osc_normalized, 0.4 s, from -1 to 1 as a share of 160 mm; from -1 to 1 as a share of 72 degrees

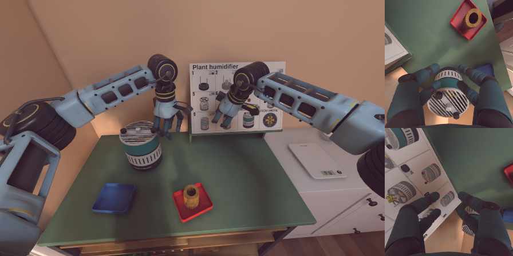R 632 55 1086, 37 31 -88, -93 14 -34, 32, tips 19 -24 131, 19 24 131, -19 24 131, -19 -24 131. L 520 220 1069, 0 0 -100, -98 21 0, 32, tips 18 24 131, 19 -24 131, -19 -24 131, -19 24 131. Base. Head 16 39. Camera 138 25 1424, 75 22 -63, 28 -96 0

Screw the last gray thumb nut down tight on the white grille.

[0.001, -0.003, 0.000, 0.000, 0.000, 0.000, 0.43, 0.000, 0.000, 0.000, 0.000, 0.000, 0.000, 0.000, 0.000, 0.000, 0.000, 0.000, 0.000, 0.000, -0.049, 0.004, 0.003, 0.000, -0.015, 0.42, 0.000, 0.000, 0.000, 0.000, 0.000, 0.000, 0.000, 0.000, 0.000, 0.000, 0.000, 0.000, 0.000, 0.000, 0.000, 0.000, 0.000]
